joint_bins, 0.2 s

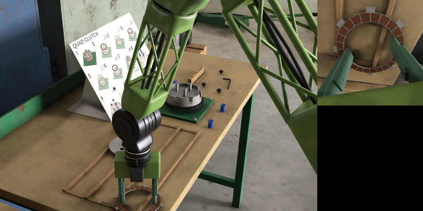R joints -15 35 126 -1 19 53, 666 162 15, 1 0 -100, -60 -80 0, 71. Torso joints 578. Base. Camera -67 646 765, 71 -53 -47, -60 -80 1

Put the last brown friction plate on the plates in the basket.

129 122 126 129 136 131 181 128 128 128 128
